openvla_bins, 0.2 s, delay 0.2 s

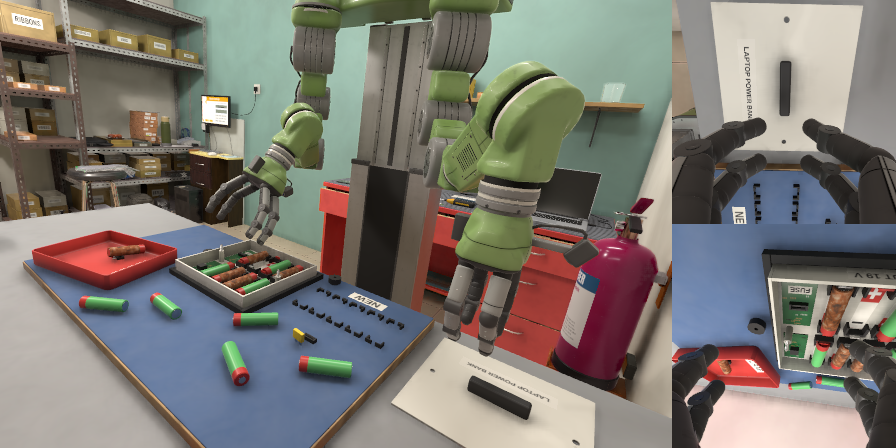R -206 -3 707, -52 84 -16, 77 38 -51, 115, tips 18 -66 147, 18 66 147, -18 65 147, -18 -65 146. L 171 127 419, -9 95 29, -61 18 -77, 31, tips 19 24 147, 18 -24 147, -18 -24 146, -18 24 146. Base. Camera 314, 9 -96 -28

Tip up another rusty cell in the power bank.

127 138 131 128 128 128 233 128 128 128 128 128 128 128 128 128 128 128 128 128 128 128 128 128 128 63 128 128 128 128 128 128 128 128 128 128 128 128 128 128 128
